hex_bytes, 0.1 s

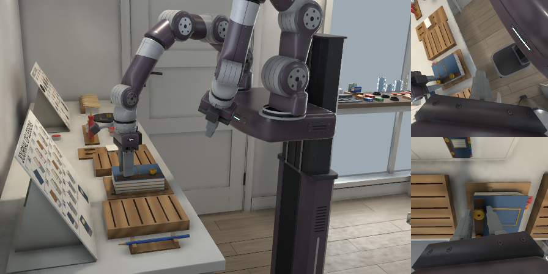R -225 481 1252, -1 100 0, -45 0 89, 33. L 25 354 1252, -19 85 49, 89 36 -28, 0. Base. Camera 1426, 1 28 96, 100 -3 0

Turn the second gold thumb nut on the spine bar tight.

800800800800800800ECA800800800800800800FF4800800800
